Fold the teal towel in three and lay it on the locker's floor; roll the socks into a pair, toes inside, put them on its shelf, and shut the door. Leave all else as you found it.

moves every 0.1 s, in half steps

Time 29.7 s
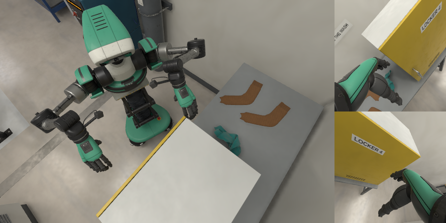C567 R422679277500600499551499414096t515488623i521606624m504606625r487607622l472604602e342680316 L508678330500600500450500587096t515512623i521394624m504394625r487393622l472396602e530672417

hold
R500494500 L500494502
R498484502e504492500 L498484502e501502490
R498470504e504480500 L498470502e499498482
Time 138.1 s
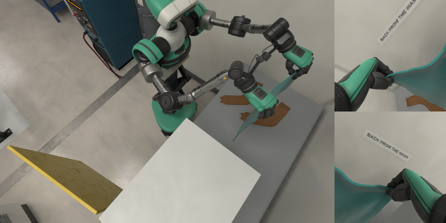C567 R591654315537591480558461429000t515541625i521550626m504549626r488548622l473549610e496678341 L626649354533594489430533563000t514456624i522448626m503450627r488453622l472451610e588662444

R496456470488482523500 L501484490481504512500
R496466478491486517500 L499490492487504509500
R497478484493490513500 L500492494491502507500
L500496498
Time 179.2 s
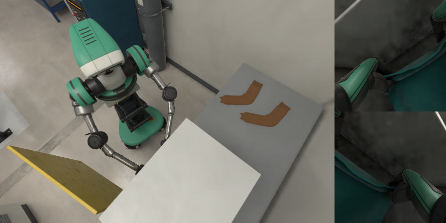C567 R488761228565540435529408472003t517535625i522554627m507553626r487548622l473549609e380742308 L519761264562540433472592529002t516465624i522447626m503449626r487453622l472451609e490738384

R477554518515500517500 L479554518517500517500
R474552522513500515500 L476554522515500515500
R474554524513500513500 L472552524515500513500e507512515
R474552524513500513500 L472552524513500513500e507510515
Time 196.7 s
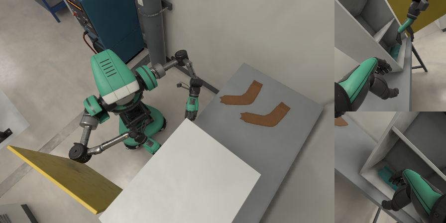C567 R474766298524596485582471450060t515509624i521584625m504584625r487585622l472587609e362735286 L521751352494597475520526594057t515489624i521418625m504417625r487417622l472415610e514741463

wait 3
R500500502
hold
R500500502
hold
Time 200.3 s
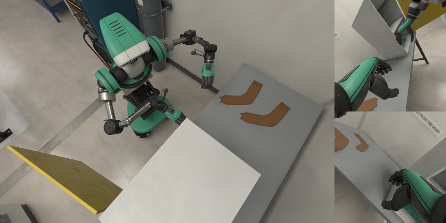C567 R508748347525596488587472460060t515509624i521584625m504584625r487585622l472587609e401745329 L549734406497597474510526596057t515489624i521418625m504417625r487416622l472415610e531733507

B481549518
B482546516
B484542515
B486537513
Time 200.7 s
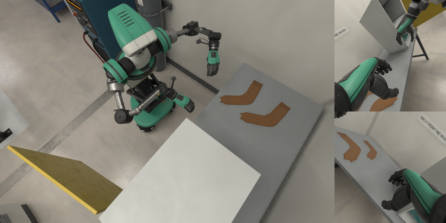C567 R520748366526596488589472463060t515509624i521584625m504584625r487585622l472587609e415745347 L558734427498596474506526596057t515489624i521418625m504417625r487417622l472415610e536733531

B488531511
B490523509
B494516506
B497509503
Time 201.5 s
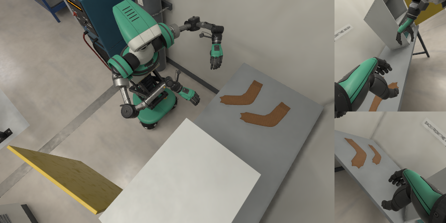C567 R530748379526596489590471466060t515509624i521584625m504584625r487585622l472587609e426745356 L566733440500597474503526596057t515489624i521418625m504417625r487416622l472415610e541733544

B522508503
B526510504
B531511505
B535513505
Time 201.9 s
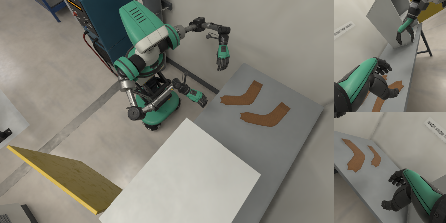C567 R542748375526596490590472467060t515509624i521584625m504584625r487585622l472587609e437745352 L578734437500597474502526597057t515489624i521418625m504417625r487416622l472415610e550733541

B538514506
B540515506
B542516507
B543516507
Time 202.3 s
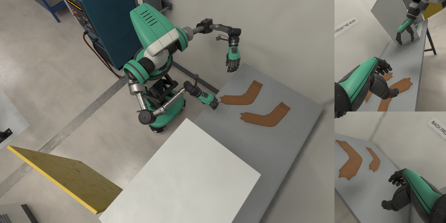C567 R560748371526596490591472469060t515509624i521584625m504584625r487585622l472587609e455745346 L595734433500597474500526597057t515489624i521418625m504417625r487416622l472415610e565733536

B543516507
B542516506
B540516506
B538515506
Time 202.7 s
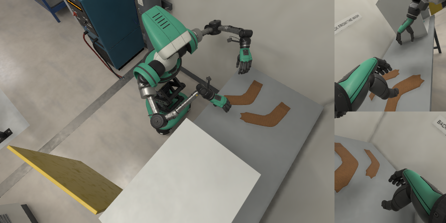C567 R579748366526596491591472470060t515509624i521584625m504584625r487585622l472587609e474745339 L613734429500597474498526597057t515489624i521418625m504417625r487416622l472415610e581733532

B536513506
B532512505
B528510504
B523509503
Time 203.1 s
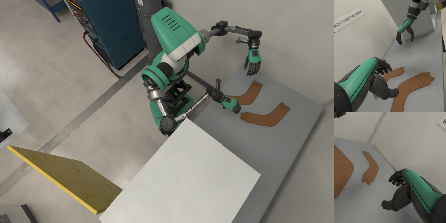C567 R593748363527596491592472471060t515509624i521584625m504584625r487585622l472587609e489745334 L626734426501597474497526597057t515489624i521418625m504417625r487416622l472415610e593733529

B518507503
B513505502
B507503501
hold
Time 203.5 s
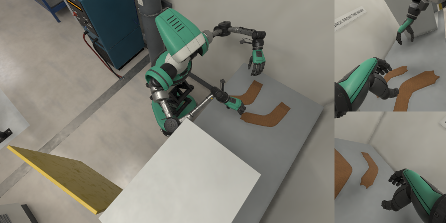C567 R598748362527596491592472472060t515509624i521584625m504584625r487585622l472587609e496745332 L631734425501597474497526597057t515489624i521418625m504417625r487416622l472415610e598733527

hold
hold
hold
hold
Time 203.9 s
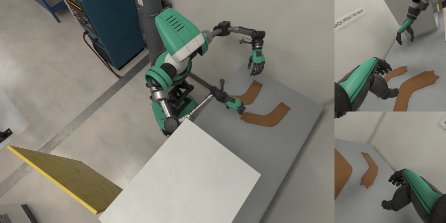C567 R598748362527596491592472472060t515509624i521584625m504584625r487585622l472587609e496745332 L630734426501597474497526596057t515489624i521418625m504417625r487416622l472415610e598733527

hold
hold
hold
R510508501500500502500
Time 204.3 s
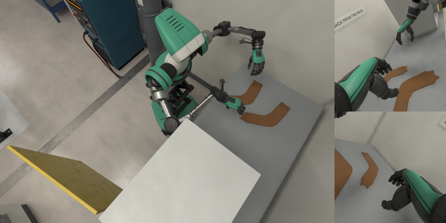C567 R598748362527596491592472472060t515509624i521584625m504584625r487585622l472587609e496745332 L630734426501597474497526596057t515489624i521418625m504417625r487416622l472415610e598733527

R522520502502500504500
R543536507503498508500
R559550507503498512500
R573560510503496514500
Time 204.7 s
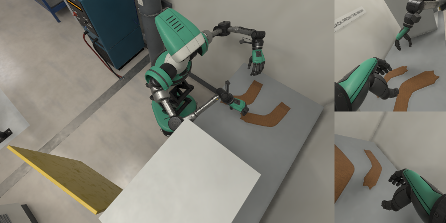C567 R605755363521597493593477472060t515509624i521584625m504584625r487585622l472587609e502746336 L630734426501597474497526596057t515489624i521418625m504417625r487416622l472415610e598733527

R577564510505498514500
R579568510505498514500
R579568510503498514500
R579568510503496514500
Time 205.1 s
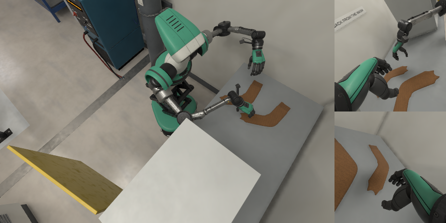C567 R623770365509600497596490474060t515509624i521584625m504584625r487585622l472587609e515747345 L630734426501597474497526597057t515489624i521418625m504417625r487416622l472415610e598733527

R575566508503496514500
R559564507503498510500
R543560505502500506500
R524556502
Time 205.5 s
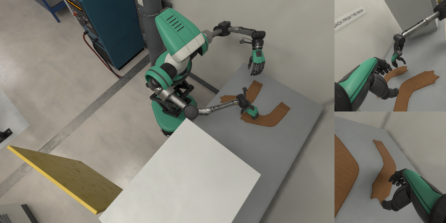C567 R634783367501600500597499475060t515509624i521584625m504584625r487585622l472587609e526747356 L630734426501597474497526596057t515489624i521418625m504417625r487416622l472415610e598733527

R510554501500500500500e505512512
R502550500
R500544498
R500534500
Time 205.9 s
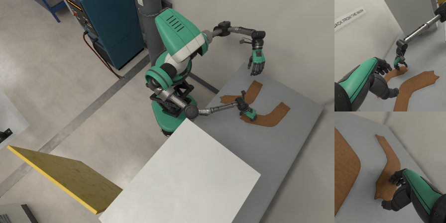C567 R634792367502600500597498475060t515509624i521584625m504584625r487585622l472587609e526749358 L630734426501597474497526596057t515489624i521418625m504417625r487416622l472415610e598733527

R500522500
R500510500
hold
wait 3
R498502502
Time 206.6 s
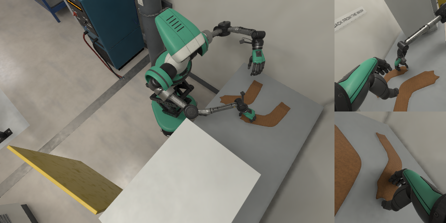C567 R634795367502600500597498475060t515509624i521584625m504584625r487585622l472587609e526751358 L630734426501597474497526596057t515489624i521418625m504417625r487416622l472415610e598733527

hold
R500504500
R500504500
R500506500
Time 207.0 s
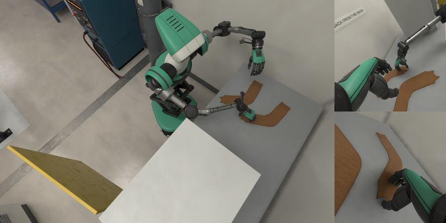C567 R634796367502600500597498475060t515509624i521584625m504584625r487585622l472587609e526751358 L630734426501597474497526596057t515489624i521418625m504417625r487416622l472415610e598733527

hold
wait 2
Rt500505500i500495500m500495500r500494500l500495500
Rt500511500i500489500m500489500r500489500l500489500
Rt500512500i500488500m500488500r500488500l500489500
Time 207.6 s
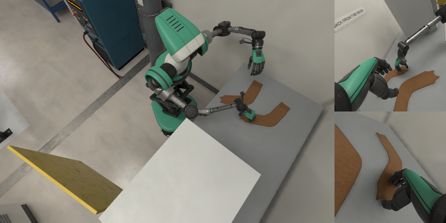C567 R634796367502600500597498475052t515512625i521579626m504579625r487579622l472581610e526751358 L630734426501597474497526596057t515489624i521418625m504417625r487416622l472415610e598733527

Rt500511500i500493500m500490500r500495500l500491500
Rt500503500i500495500r500495500l500496500
Rt500504500l500497500
Rt500504500
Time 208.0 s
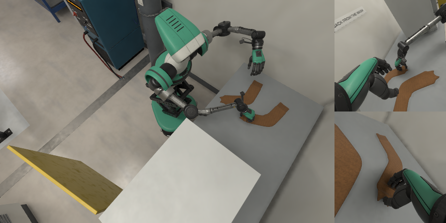C567 R634796367502600500597498475035t515520625i521571626m504570625r487571622l472573610e526751358 L630734426501597474497526596057t515489624i521418625m504417625r487416622l472415610e598733527

Rt501516496i500492498m500496499r500494500l500494500
Rt503532489i500483495m501491497r500494500l500494500
Rt503531489i499482495m501490497r500494500l500494500
R498504500t501512496i500492498m500494499r500495500l500495500
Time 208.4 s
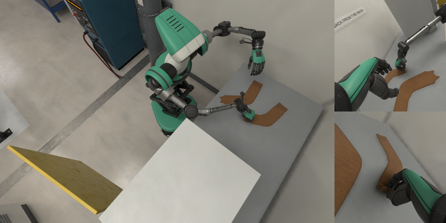C567 R634797367502600500597498475001t516544618i521559623m505562623r487564622l472566610e526751358 L630734426501597474497526596057t515489624i521418625m504417625r487416622l472415610e598733527

Rt500498502i500497500m500498501r500495500l500495500
Rt500495503i500498501r500495500l500496500
R500504500t500493503i500499501m500500501l500497500
Rm500500501r500497500l500497500
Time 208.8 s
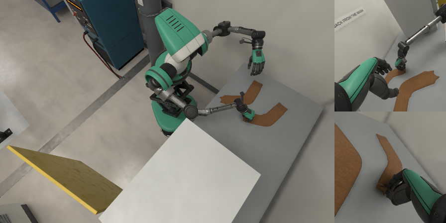C567 R634797367502600500597498475003t516541621i521558624m504560623r487559622l472561610e526751358 L630734426501597474497526596057t515489624i521418625m504417625r487416622l472415610e598733527

Rt499495502r500497500l500497500
Rt500507498i500496499m500497500
Rt502522491i499488496m500493498
Rt505534481i499481492m500489496l500499500
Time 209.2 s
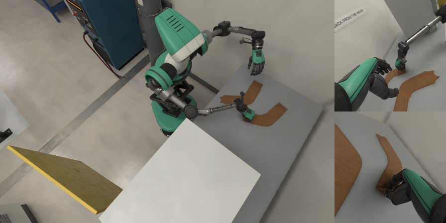C567 R634797367502600500597498475002t516540621i521556624m504558624r487556622l472558610e526751358 L630734426501597474497526596057t515489624i521418625m504417625r487416622l472415610e598733527

Rt505532481i499481491r500499500l500498500
Rt505532481i499480491m500491497r500498500l500497500
Rt505532481i498479491m501490496r500497500
Rr500497500l500498500
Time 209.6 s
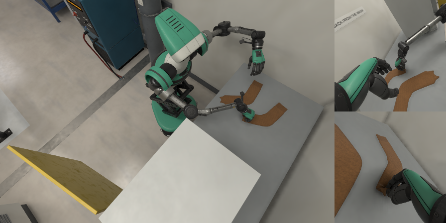C567 R634796367502600500597498475000t515543621i521557624m504555624r487554622l472556610e526751358 L630734426501597474497526596057t515489624i521418625m504417625r487416622l472415610e598733527

Rt506533480i500477489m501489495r500497500l500497500
Ri501476489
hold
Rt505533480m501489495r500499500
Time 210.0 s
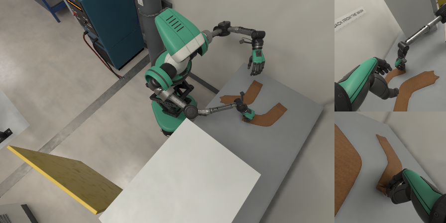C567 R634796367502600500597498475000t516543621i521556625m504554624r487550622l472552609e526751358 L630734426501597474497526596057t515489624i521418625m504417625r487416622l472415610e598733527

Ri499476489m501489495l500499499
Rr500499500 Lt500502500i500498500m500498500r500498500l500498500
R494504498t505534479i499475488m500488494l500499500
R486498497i499475488r500499500 Lm500499500r500499500
R474490496 L504506496
R459484493500498500500t506535479i499474488r500499500l500499500 L509512491502502500500
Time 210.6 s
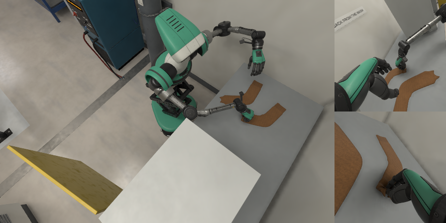C567 R632796367502600499597498475000t515544621i521556625m502553624r487549622l472551609e523752356 L630734426501597474497526596060t515491624i521416625m504415625r487415622l472413610e599734527

R443482491500496496500m503489495 L519528482504504500500
R429486490500494494500m503488495r500499500l500499500 L530542476506506500500
R417494489500494494500t506536478i498473487m503487494r500498500l500498500 L538556469508506499500
R413496487500492494500 L543564464510506499500
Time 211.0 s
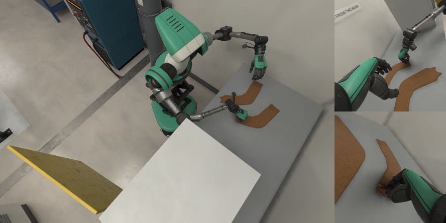C567 R619793365506600499597494478000t515544622i521556626m502553625r487548622l472550609e510756346 L636742421500597477500523597060t515491624i521416625m504416625r487415622l472413610e602740520

R409498487500492494500t506536477 L545568462512508499500
R409498487500492494500e408506455 L545566460510508499500
R409498487500492494500i497473486m502486493e404498460 L545566462510508497500
R411498487500492494500 L545566462510508497500
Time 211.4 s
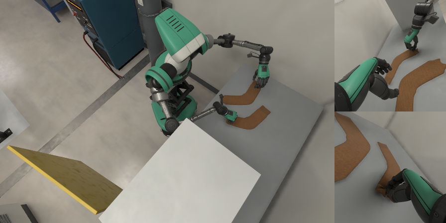C567 R600793362511599498598488484000t516544622i522555626m504553625r487547622l472549609e491758337 L645756413499599485506515599060t515491624i521416625m504416625r487415622l472413610e607746507

R415496487500492494500 L543562464510506497500
R423498488500492494500 L540558469508506499500
R441498493500494496500 L530544478506504500500
R459500495500496498500 L521528484504502498500
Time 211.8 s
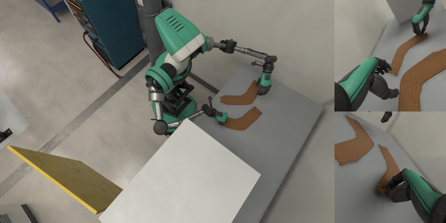C567 R585792360516599498598484488000t516544622i522555626m505553626r487547622l472549609e474757333 L653767407498600491510509599060t515491624i521416625m504416625r487415622l472413610e609749495

R480498498 L509514493
L504504498
hold
L500498500
hold
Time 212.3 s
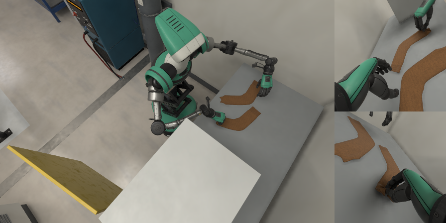C567 R583792359516599498598484489000t516544622i522555626m505553626r487547622l472549609e471756332 L654769406499600492510509599060t515491624i521416625m504416625r487415622l472413610e609749494

hold
L499504488502506500500
L500510472502510500500
L498522444504518500500
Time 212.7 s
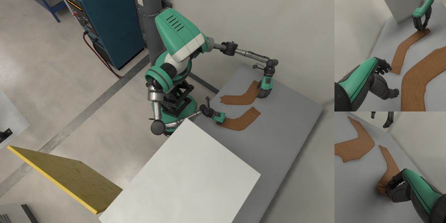C567 R583792359516599498598484489000t516544622i522555626m505553626r487547622l472549609e471756332 L654771402499600492515508599060t515491624i521416625m504416625r487415622l472413610e609749491

R500500500 L496532426506522500500
L493536410506528498500
L495538410506528498500
L496542422506524498500
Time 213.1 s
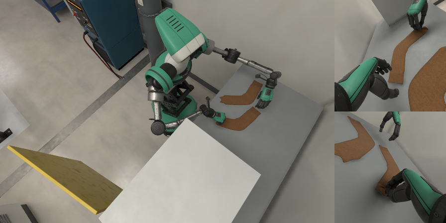C567 R583792359516599498598484489000t516544622i522555626m505553626r487547622l472549609e472757332 L653778385498600497534503594060t515491624i521416625m504416625r487415622l472413610e609746470

L495546442504518498500
L497550468502510498500
L499550486500504498500
L502550498
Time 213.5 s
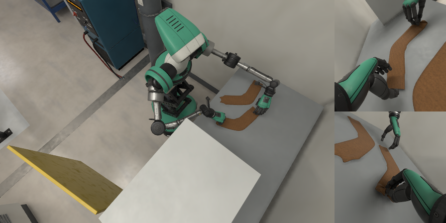C567 R583792359516599498598484489000t516544622i522555626m505553626r487547622l472549609e472757332 L653789379499600499540502592060t515491624i521416625m504416625r487415622l472413610e606744458

L500546500
L500536500
L500524500
hold
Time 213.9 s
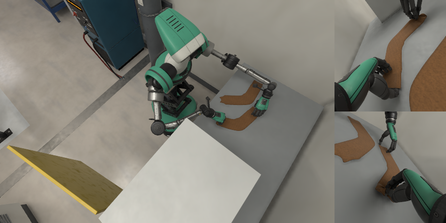C567 R583792359516599498598484489000t516544622i522555626m505553626r487547622l472549609e472757332 L653795379499600499540502592060t515491624i521416625m504416625r487415622l472413610e605746456

hold
hold
L500502502
hold
L500504500
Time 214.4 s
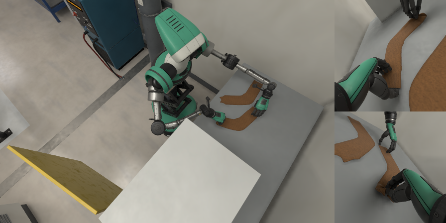C567 R583792359516599498598484489000t516544622i522555626m505553626r487547622l472549609e472757332 L653796379499600498540502592060t515491624i521416625m504416625r487415622l472413610e605747457

L500504500
L500506500
hold
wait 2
Lt500494500i500506500m500505500r500506500l501505500
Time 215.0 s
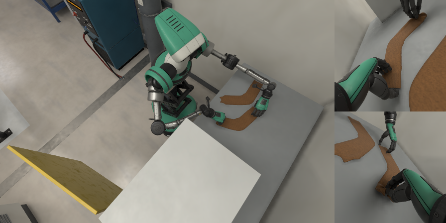C567 R583792359516599498598484489000t516544622i522555626m505553626r487547622l472549609e472757332 L653796379499600498540502592060t515491624i521416625m504416625r487415622l472413610e605747456

Lt500488500i500511500m500511500r500511500l501510500
Lt500488500i500512500m500512500r500512500l500510499
Lt500489500i500510500m500510500r500505500l500509499
Lt501484497i500508498m500503499r500505500
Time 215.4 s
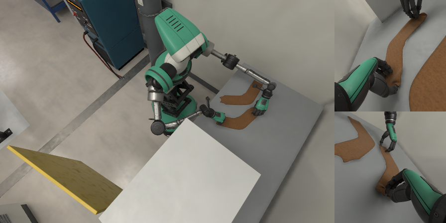C567 R583792359516599498598484489000t516544622i522555626m505553626r487547622l472549609e472757332 L653796379499600498540502592037t515480625i521427625m504428625r487427622l473425609e605746456

Lt503468490i499517496m500508498r500505500l500505500
L500504500t505459481i499524492m500512496r500507500l500505500
Lt503472487i499518495m500511498r500506500l500506500
Lt501489495i500512497r500507500l500507500
